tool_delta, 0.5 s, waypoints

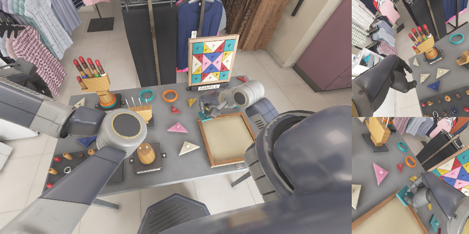R 128 534 393, 0 100 1, -61 -1 79, 3, tips 15 33 124, 17 57 126, 6 45 62, -10 43 56, -22 42 51. L -393 357 306, 0 100 0, 27 0 -96, 13, tips 15 -27 124, 15 -67 125, 6 -43 75, -10 -40 66, -21 -39 60. Base. Head -25 55. Camera 618, 0 82 57, 100 0 0

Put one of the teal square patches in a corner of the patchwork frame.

R495475512502500512497t502512496i502489497m500500500r500500500l501499501 L500499500500500500501t499500500i500500500m500500500r500500500l500500500 B500500500
